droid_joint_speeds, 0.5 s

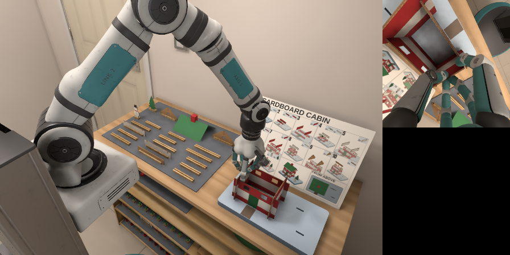R joints 36 37 107 -2 36 -119, 471 -310 932, -2 -2 -100, 10 100 -2, 2, tips 0 -6 146, 41 -13 147, 6 8 146, -6 8 145, -41 -13 147. Torso joints 760. Base. Camera -161 -499 1577, 67 45 -59, 55 -84 -1

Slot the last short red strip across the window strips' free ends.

[0.00, 0.00, 0.00, 0.00, 0.00, 0.00, 0.88, 0.000, -0.045, 0.011, 0.000, 0.000, 0.000, 0.019, 0.026, 0.007, -0.026, 0.032, 0.013, 0.000, 0.000, 0.000, 0.000, 0.000, 0.000, 0.000]
